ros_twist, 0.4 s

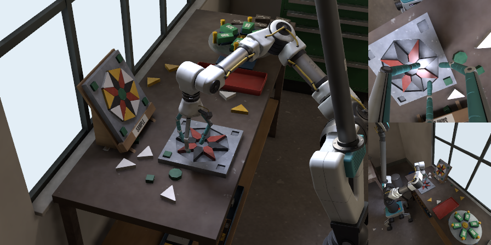R 606 28 869, 0 -1 -100, 69 73 0, 59, tips 0 -36 199, 31 18 199, -31 18 200. Base. Camera -59 1149 1974, 42 -67 -61, -85 -52 -1

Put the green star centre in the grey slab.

twist: {linear: {x: -0.001, y: 0.186, z: -0.027}, angular: {x: 0.00, y: -0.01, z: 0.13}}
gripper: {position: 0.059}
thumb: {thumb_x: 0.000, thumb_y: 0.000, thumb_z: 0.000}
index: {index_x: 0.000, index_y: 0.000, index_z: 0.000}
middle: {middle_x: 0.000, middle_y: 0.000, middle_z: 0.000}
cmd_vel: {linear: {x: 0.000, y: 0.000}, angular: {z: 0.000}}
